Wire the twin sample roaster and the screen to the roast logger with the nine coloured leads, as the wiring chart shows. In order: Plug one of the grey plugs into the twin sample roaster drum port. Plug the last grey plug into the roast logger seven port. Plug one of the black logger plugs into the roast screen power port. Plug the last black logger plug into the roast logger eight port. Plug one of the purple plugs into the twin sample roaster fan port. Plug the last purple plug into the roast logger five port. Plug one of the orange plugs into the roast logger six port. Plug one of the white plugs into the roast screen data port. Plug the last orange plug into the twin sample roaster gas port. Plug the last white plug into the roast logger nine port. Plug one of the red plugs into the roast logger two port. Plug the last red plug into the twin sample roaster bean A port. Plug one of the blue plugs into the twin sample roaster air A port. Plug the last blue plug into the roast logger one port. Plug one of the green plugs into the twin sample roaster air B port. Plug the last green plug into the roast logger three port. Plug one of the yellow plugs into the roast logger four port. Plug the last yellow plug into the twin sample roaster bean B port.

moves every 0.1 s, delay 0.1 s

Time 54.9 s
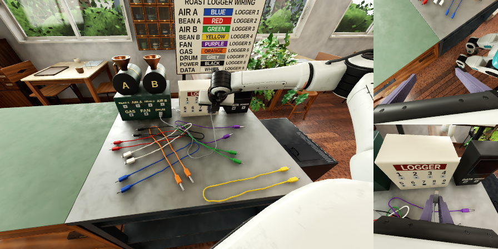C540 R529592389505579562600500492016e594524321 L383572240510597524593500464128e385536155 E471540

R481522517500487500500
R491522515500492501500
R497518510501497501500e495504503
R500512505
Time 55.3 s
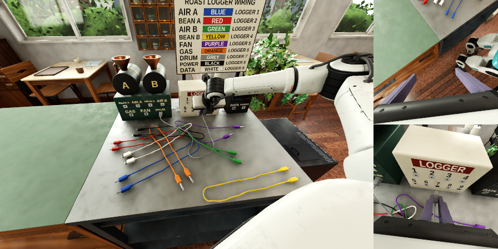C540 R520601395494579561599499511016e590527324 L383572240509597524593500464128e385536155 E471540

R500505502
R500502500
R500501500
hold
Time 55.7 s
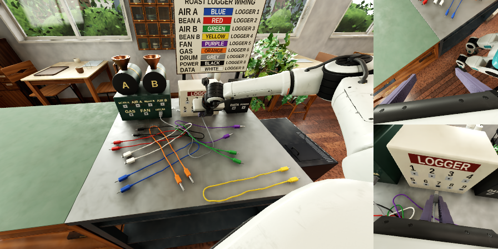C540 R520604396493578562599500511016e589527324 L383572240509597524593500464128e384536155 E471540

hold
hold
R500500506500499500500
R501499512500498500500
